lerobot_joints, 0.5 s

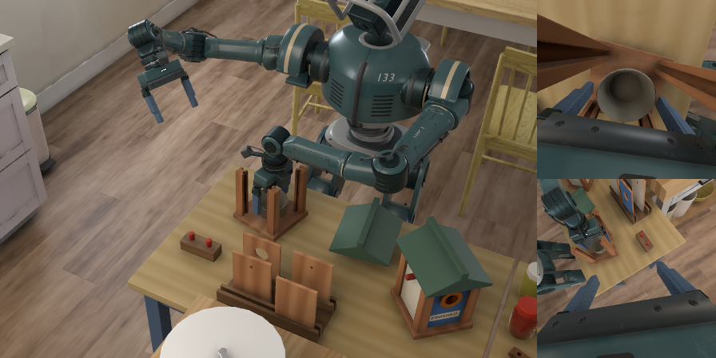R joints 49 79 -17 94 -64 102 -49, 405 -399 314, 20 55 -81, 94 -34 0, 100. L joints 78 -8 -92 85 -101 84 -10, 346 -151 65, -2 -7 -100, -97 23 0, 110. Torso joints 392. Base. Camera 1596 464 1304, -69 -34 -64, -46 89 1
{"right_j1.pos": 48.8, "right_j2.pos": 79.4, "right_j3.pos": -16.6, "right_j4.pos": 94.4, "right_j5.pos": -63.7, "right_j6.pos": 101.5, "right_j7.pos": -48.6, "right_grip.pos": 91, "left_j1.pos": 78.2, "left_j2.pos": -8.4, "left_j3.pos": -92.2, "left_j4.pos": 84.5, "left_j5.pos": -100.8, "left_j6.pos": 84.5, "left_j7.pos": -10.3, "left_grip.pos": 100, "t1.pos": 392.5, "forward.pos": 0.0, "left.pos": 0.0, "turn_left.pos": 0.0}

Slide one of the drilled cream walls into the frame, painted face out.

{"right_j1.pos": 48.8, "right_j2.pos": 79.5, "right_j3.pos": -16.6, "right_j4.pos": 94.4, "right_j5.pos": -63.7, "right_j6.pos": 101.5, "right_j7.pos": -48.7, "right_grip.pos": 91, "left_j1.pos": 85.2, "left_j2.pos": -8.5, "left_j3.pos": -85.4, "left_j4.pos": 86.3, "left_j5.pos": -94.4, "left_j6.pos": 91.1, "left_j7.pos": -9.1, "left_grip.pos": 100, "t1.pos": 392.5, "forward.pos": -0.1, "left.pos": 0.1, "turn_left.pos": 0.0}
